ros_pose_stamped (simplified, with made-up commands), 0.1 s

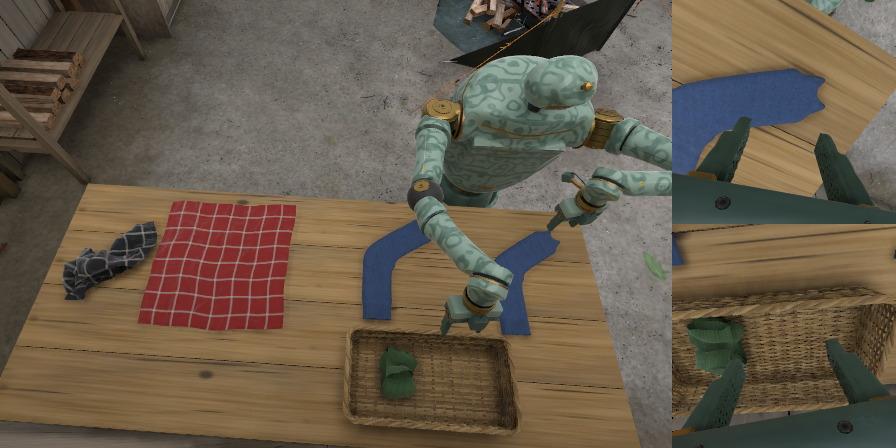R 741 -206 960, 24 -1 -97, -14 99 -5, 75. L 404 134 917, 0 0 -100, -25 97 0, 60. Base. Camera 982 -509 1900, -48 -2 -88, -6 100 1
right_pose: {position: {x: 0.7414, y: -0.2061, z: 0.9596}, orientation: {x: -0.071, y: 0.990, z: -0.014, w: 0.121}}
right_gripper: {position: 0.0755}
left_pose: {position: {x: 0.4041, y: 0.1339, z: 0.9172}, orientation: {x: -0.124, y: 0.992, z: 0.000, w: 0.002}}
left_gripper: {position: 0.0604}
base: {forward: 0.0000, left: 0.0000, turn_left: 0.000}

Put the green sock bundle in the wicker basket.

right_pose: {position: {x: 0.7416, y: -0.2058, z: 0.9595}, orientation: {x: -0.072, y: 0.990, z: -0.014, w: 0.121}}
left_pose: {position: {x: 0.4048, y: 0.1299, z: 0.9167}, orientation: {x: -0.124, y: 0.992, z: -0.001, w: 0.002}}
base: {forward: 0.0000, left: 0.0034, turn_left: 0.000}
